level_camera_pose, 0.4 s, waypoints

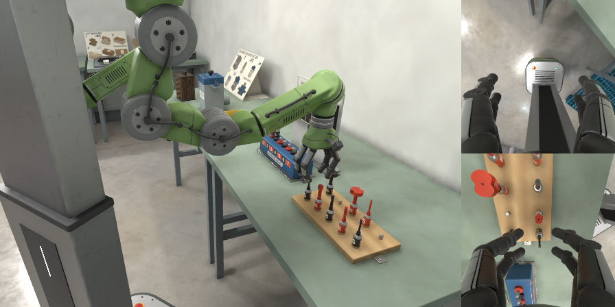R 245 467 813, 0 100 0, -94 0 -35, 45, tips 18 -31 147, 18 30 147, -18 31 147, -18 -31 146. L -257 420 1022, 0 100 0, 86 0 -51, 126, tips 18 74 147, 18 -74 147, -18 -74 147, -18 74 147. Base. Camera 588, 0 44 90, 100 0 0
R561617453500600500406500465045t500500500i500500500m500500500r500500500 L436605506500600500586500449126t500500500i500500500m500500500r500500500 B500500500

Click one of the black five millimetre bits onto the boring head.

R561628453500600500406500465045
